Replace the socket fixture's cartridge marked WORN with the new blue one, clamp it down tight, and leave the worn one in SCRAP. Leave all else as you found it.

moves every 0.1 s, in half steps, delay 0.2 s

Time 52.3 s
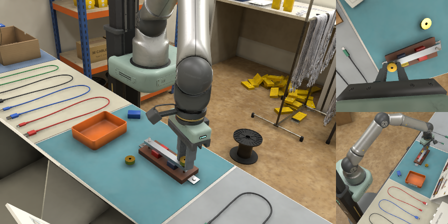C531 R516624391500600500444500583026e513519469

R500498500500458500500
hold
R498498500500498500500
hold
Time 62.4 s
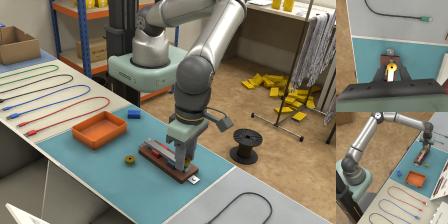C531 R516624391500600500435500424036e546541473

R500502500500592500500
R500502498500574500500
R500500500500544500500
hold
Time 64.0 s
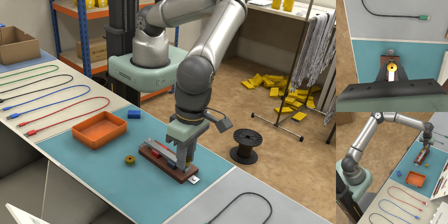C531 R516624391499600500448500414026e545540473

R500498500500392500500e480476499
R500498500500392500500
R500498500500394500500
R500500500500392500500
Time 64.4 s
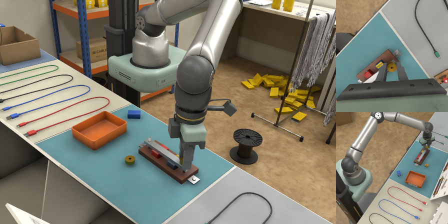C531 R516624391499600500529500404026e540534473

R500498500500392500500e476478496
R500498500500394500500
R500498500500392500500
R500498500500392500500
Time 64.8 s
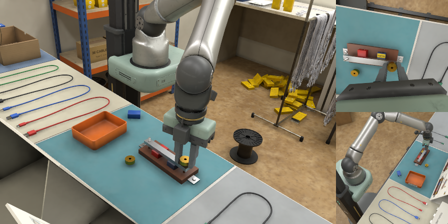C531 R516624391500600499590500457026e534529472

R500498502500392500500e472484495
R500498502500392500500
R500498502500394500500
R500498502500394500500
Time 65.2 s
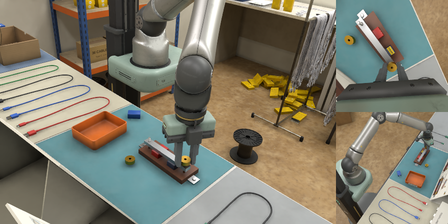C531 R516624391500600500592500538026e528525471

R500498502500392500500
R500498502500392500500e473490493
R500498502500392500500
R500498502500392500500
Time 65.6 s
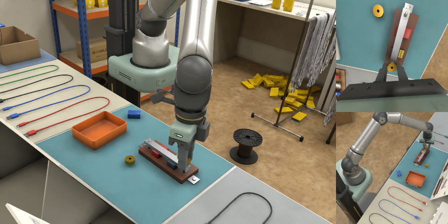C531 R516624391501600500534500594026e520521470

R500498502500394500500
R500498502500396500500
R500498502500408500500e476494496
R500498500500426500500
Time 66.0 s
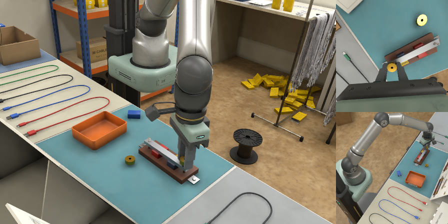C531 R516624391500600500453500588026e513519469

R500498500500456500500
hold
hold
hold
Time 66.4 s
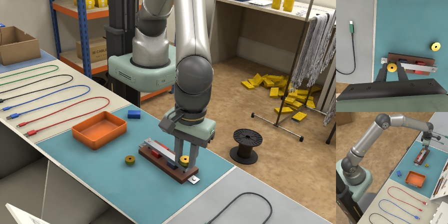C531 R516624391500600501414500551026e509518468

hold
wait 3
R500496500500518500510
R500496500500542500500
R500498500500570500500
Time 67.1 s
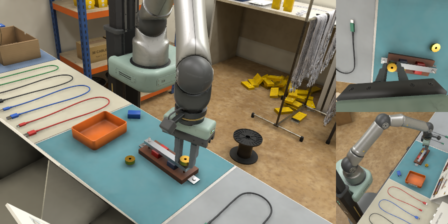C531 R516624391500600501415500552026e509518468

R500502500500594500500
R500502500500606500500e537508507
R500500502500608500500
R502500500500608500500
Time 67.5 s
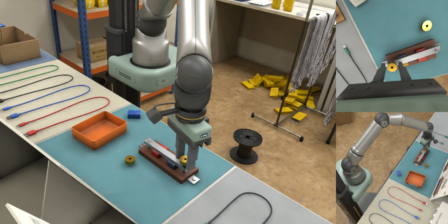C531 R516623391500600500459500591036e512519469

R500500500500606500500
R500500500502606500500
R500502500502608500500e536518505
R500502500500608500500
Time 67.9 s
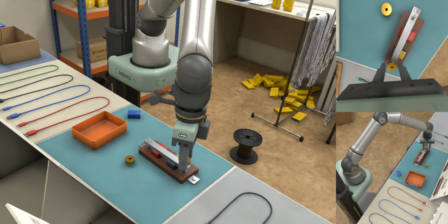C531 R516623391501600500540500592036e520521470

R500500500500606500500
R498500500500606500500
R500500500500606500500e535520507
R500500500500608500500
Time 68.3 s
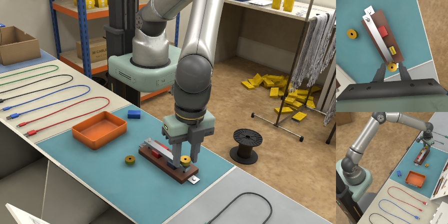C531 R516623391500600500595500532036e527524471

R500500500500608500500
R500500500500608500500
R500500500500606500500e530526505
R500502500500606500500
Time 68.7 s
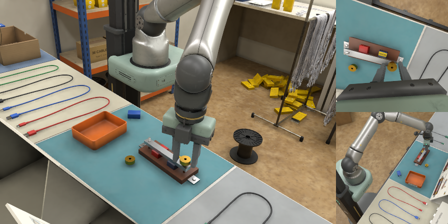C531 R516623391500600500587500451036e534528472

R500500500500608500500
R500500500500608500500
R500502500500606500500e524528502
R500500500500606500500
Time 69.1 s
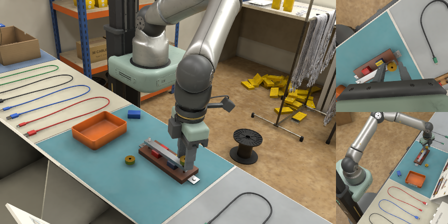C531 R516623391500600500522500403036e540534473

R500500500500608500500
R498500500500608500500e518526500
R500500500500606500500
R502500500500608500500
